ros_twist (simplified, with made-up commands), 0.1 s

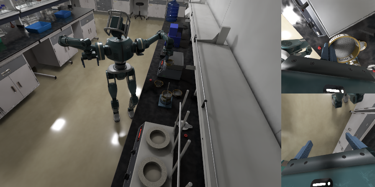R 274 -314 343, 0 0 -100, 0 100 0, 110. L 220 473 253, 0 1 -100, 96 28 0, 2. Base. Camera 1470 -263 1070, -68 25 -69, 31 95 4

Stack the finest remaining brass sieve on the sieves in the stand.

right_twist: {linear: {x: 0.000, y: 0.000, z: 0.000}, angular: {x: 0.00, y: 0.00, z: 0.00}}
right_gripper: {position: 0.110}
left_twist: {linear: {x: 0.191, y: -0.111, z: -0.053}, angular: {x: 0.04, y: -0.02, z: 0.09}}
left_gripper: {position: 0.000}
cmd_vel: {linear: {x: 0.000, y: 0.000}, angular: {z: 0.00}}
